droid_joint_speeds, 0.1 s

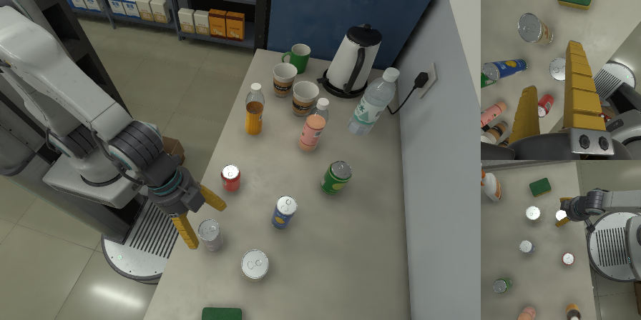R joints 17 10 116 33 30, 458 -121 170, 35 -11 -93, -70 -70 -18, 86. Torso joints 499. Camera 598 -266 724, -15 50 -85, 96 28 -1

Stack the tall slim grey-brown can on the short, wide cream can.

[0.01, 0.05, 0.04, -0.09, 0.00, 0.15, 0.000]
